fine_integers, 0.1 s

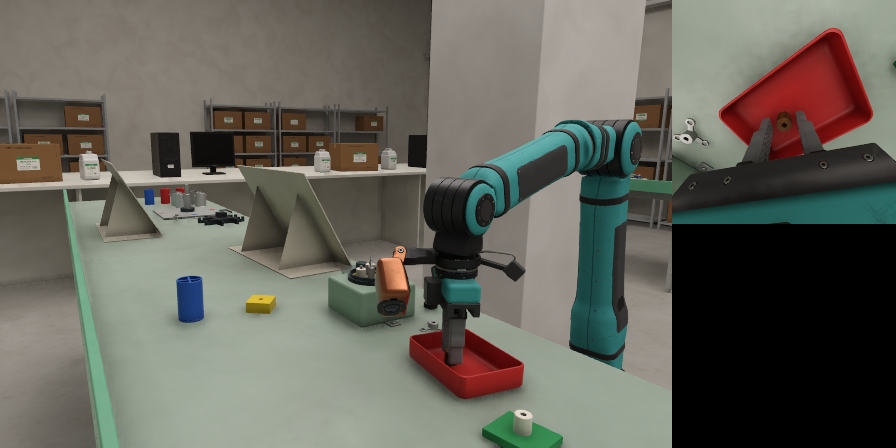R 640 195 927, 0 0 -100, 39 92 0, 34. Camera 1079 773 1248, -38 -91 -17, -92 39 0
63970,19512,92743,6290,30769,-21,3383

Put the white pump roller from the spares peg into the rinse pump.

64030,19485,93710,6263,30781,-7,3383
